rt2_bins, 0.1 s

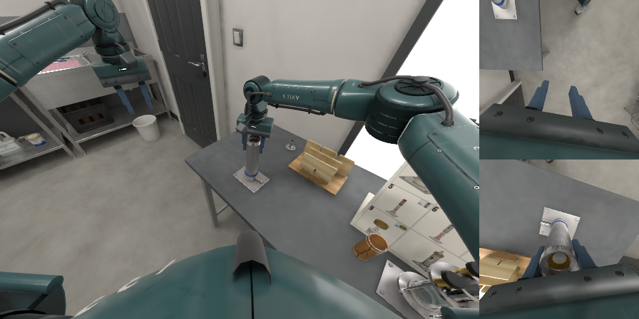R 557 -22 172, 1 0 -100, 26 97 0, 50. L 540 320 329, 0 0 -100, -58 81 0, 40. Base. Head 3 45. Camera 111 4 551, 71 4 -70, 5 -100 0

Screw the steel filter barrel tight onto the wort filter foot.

0 128 128 128 128 128 86 154 128 128 128 128 128 128 161 128 128 128 128 128
